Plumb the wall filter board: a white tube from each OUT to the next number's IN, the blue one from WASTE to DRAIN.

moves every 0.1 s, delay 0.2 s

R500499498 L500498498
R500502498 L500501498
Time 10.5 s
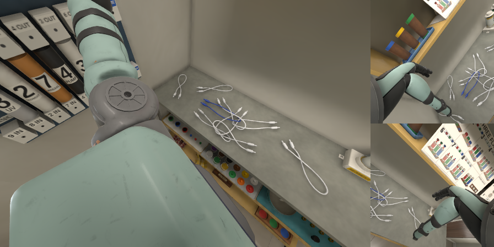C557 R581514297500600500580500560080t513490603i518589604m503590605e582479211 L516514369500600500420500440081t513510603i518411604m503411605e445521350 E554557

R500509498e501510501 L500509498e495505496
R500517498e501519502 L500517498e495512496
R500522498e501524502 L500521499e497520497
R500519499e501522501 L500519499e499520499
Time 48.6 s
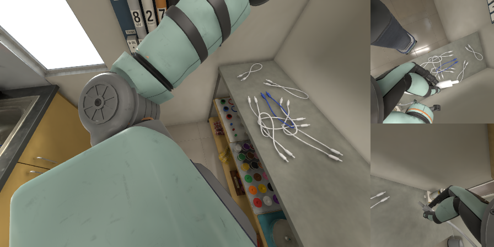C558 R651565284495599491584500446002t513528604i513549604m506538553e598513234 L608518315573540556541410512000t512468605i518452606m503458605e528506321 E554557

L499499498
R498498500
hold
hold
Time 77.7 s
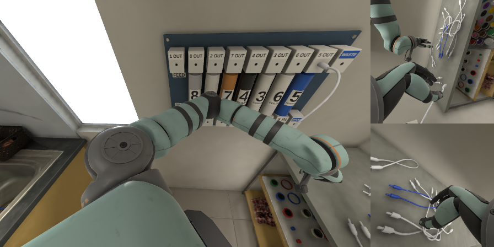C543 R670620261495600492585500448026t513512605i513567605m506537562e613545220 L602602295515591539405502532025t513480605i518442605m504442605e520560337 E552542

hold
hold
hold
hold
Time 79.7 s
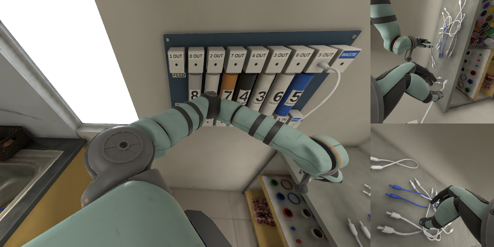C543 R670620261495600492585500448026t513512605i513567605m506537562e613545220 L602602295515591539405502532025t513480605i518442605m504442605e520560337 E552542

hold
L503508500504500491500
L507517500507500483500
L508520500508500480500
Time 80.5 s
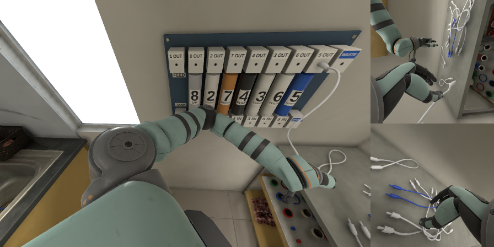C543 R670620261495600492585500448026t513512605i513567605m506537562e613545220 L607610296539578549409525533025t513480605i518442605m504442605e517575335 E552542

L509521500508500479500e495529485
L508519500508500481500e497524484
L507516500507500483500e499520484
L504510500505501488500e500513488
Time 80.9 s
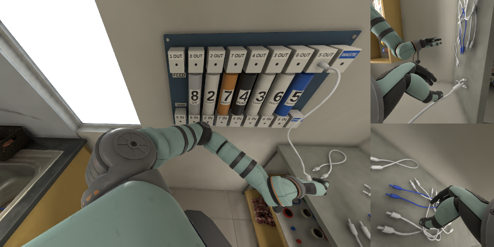C543 R670620261495600492585500448026t513512605i513567605m506537562e613545220 L613619297560556558420547538025t513480605i518442605m504442605e513589329 E552542

L501505500503501494500
L500501500501500497500
L499500500
hold
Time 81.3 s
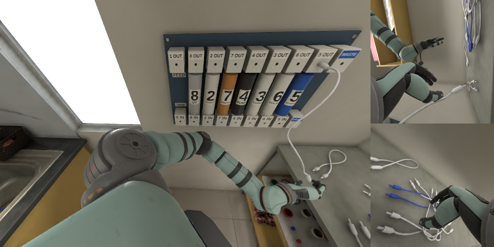C543 R670620261495600492585500448026t513512605i513567605m506537562e613545220 L615624297569539561430557542025t513480605i518442605m504442605e513596324 E552542

hold
hold
L509504508500500499500
L518510516500501499500
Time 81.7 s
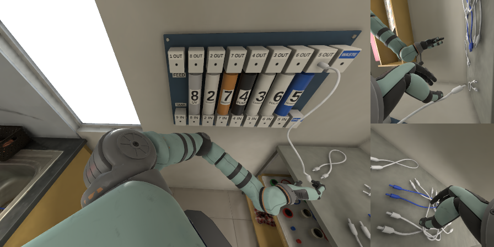C543 R670620261495600492585500448026t513512605i513567605m506537562e613545220 L616625297569539561430558542025t513480605i518442605m504442605e513596324 E552542

L519511517
L516508515
L510504509
L504501505
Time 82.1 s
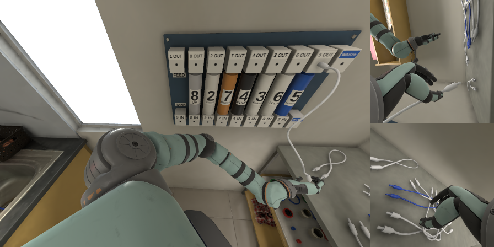C543 R670620261495600492585500448026t513512605i513567605m506537562e613545220 L623629303570538561431559543025t513480605i518442605m504442605e516595321 E552542

L501499502
L500499501
hold
hold
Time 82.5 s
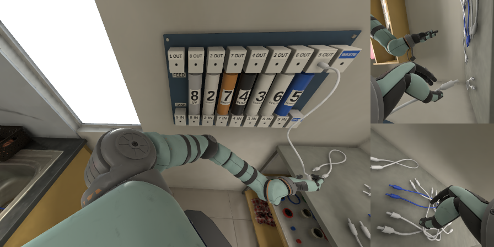C543 R670620261495600492585500448026t513512605i513567605m506537562e613545220 L625630305570538560431559543025t513480605i518442605m504442605e518595319 E552542

hold
L502499502e505496497
L505501504e507496496
L505501505499500499500e506498495
L505501505
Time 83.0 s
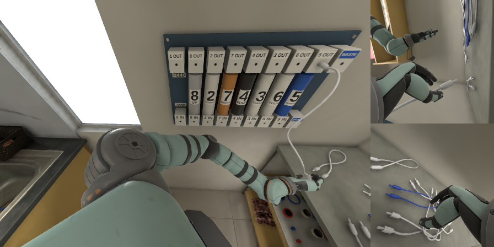C543 R670620261495600492585500448026t513512605i513567605m506537562e613545220 L626631306570538560431559543025t513480605i518442605m504442605e519594319 E552542

L503500503
L499499501
L498498500
Lt500497500i500502500m500502500
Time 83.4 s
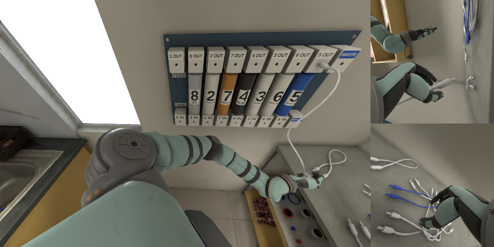C543 R670620261495600492585500448026t513512605i513567605m506537562e612545220 L629632308570538560432560542025t513480605i518442605m504442605e521594317 E552542

Lt500495500i500504500m500504500
Lt500495500i500504500m500505500
Lt500495500i500504500m500505500
Lt500496500i500504500m500505500
Lt500496500i500504500m500505500
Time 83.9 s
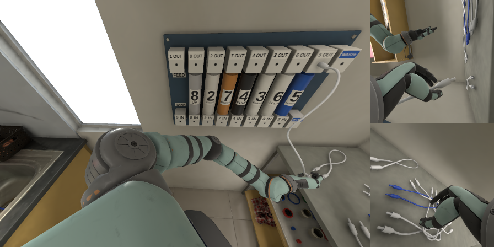C543 R670620261495600492585500448026t513512605i513567605m506537562e613545220 L629632308570538560432560542018t513476605i518445605m504445605e521594317 E552542

Lt500496500i500505500m500505500
Lt500495500i500505500m500505500
Lt499495500i500505500m500505500
Lt499500500i500500499m500505500
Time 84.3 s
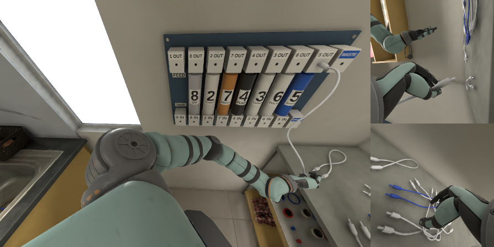C543 R670620261495600492585500448026t513512605i513567605m506537562e613545220 L629632308570538560432560542008t513471605i518450605m504451605e521594317 E552542

Li500500499m500505500
Lt500501499m500505500
Lm500505500
Lt501491498i500504499m500501499
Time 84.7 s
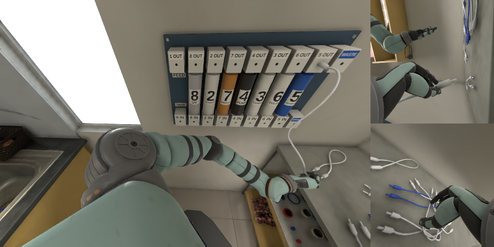C543 R670620261495600492585500448026t513512605i513567605m506537562e613545220 L629632308570538560432560542004t512471605i518451605m504457605e521594317 E552542

Lt501485496i500507498m500501498
Lt501489497i500504498m500500498
Li499505498
Lt501492497
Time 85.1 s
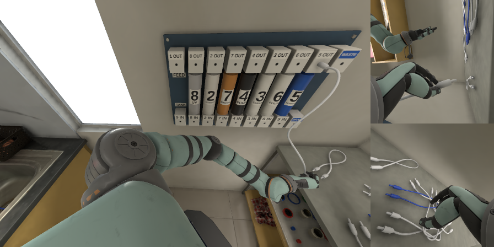C543 R670620261495600492585500448026t513512605i513567605m506537562e613545220 L629632308570538560432560542001t513468604i518451605m503459605e521594317 E552542

Lt501491497
Li500507498
Lm500502499
L497497501502500501500t501490497m500503499
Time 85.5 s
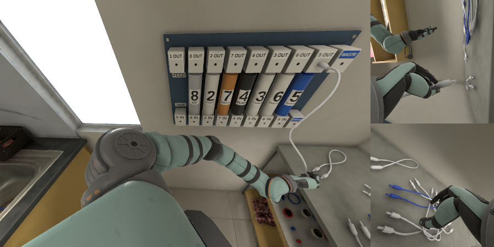C543 R670620261495600492585500448026t513512605i513567605m506537562e613545220 L629632308570538560432560542000t512467604i517450605m503459605e521594317 E552542

L491493504510499505500
L484489508518498510500i499508498
L480487510521497512500t502489496
L479487510522497512500t502488496i499509497m501503499e496482519
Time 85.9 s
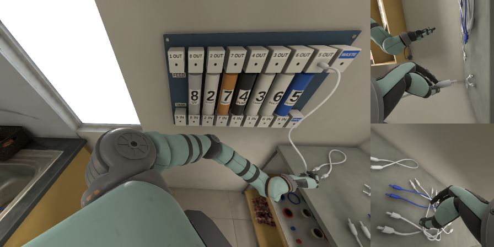C543 R670620261495600492585500448026t513512605i513567605m506537562e612545220 L627631309569536563429554546000t512467604i518450605m503459605e520593320 E552542

L480488509522497512500t502486495i499510496m501504498e498482516
L482488509522497510500t502484494i499511496e498485513
L482489509522496508500t502483493i499513495m500505497e498489509
L482489509523496506500t502483493
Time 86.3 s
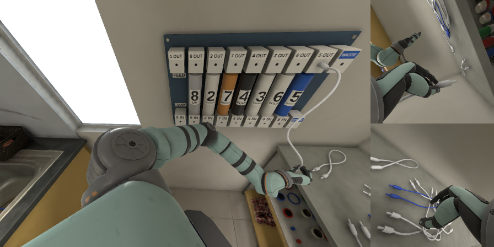C543 R670620261495600492585500448026t513512605i513567605m506537562e613545220 L618626314560525576420523555000t512467604i518450606m503459605e517586328 E552542

L482489509523496504500
L482491509523495502500
L483491510524495499500
L484491509525496497500
